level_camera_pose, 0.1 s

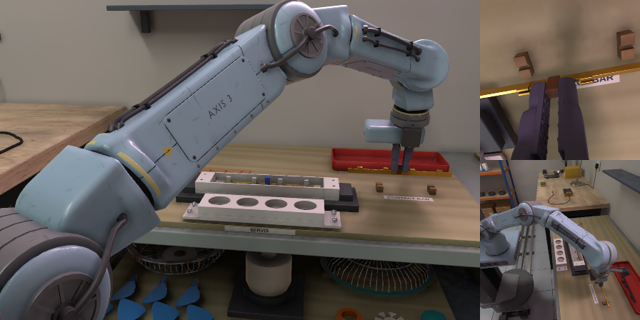R 314 295 845, 3 98 17, 99 0 -16, 8. Base. Camera 367, 0 32 95, 100 1 0
R578574461503598517599500484008 B500500500

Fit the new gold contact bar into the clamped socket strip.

R567571460502599517599500484000
